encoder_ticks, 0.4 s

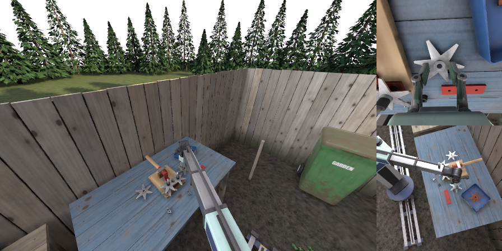R joints -30 86 183 182 0 -86 -31, 764 407 31, -1 0 -100, 87 -49 -1, 46. Torso joints 663. Base. Camera 43 192 840, 85 21 -48, 24 -97 0
1711,3029,183,182,2051,1064,1696,46,663,0,0,2048

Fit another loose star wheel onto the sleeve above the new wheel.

1711,3024,183,182,2051,1070,1696,6,663,0,0,2048
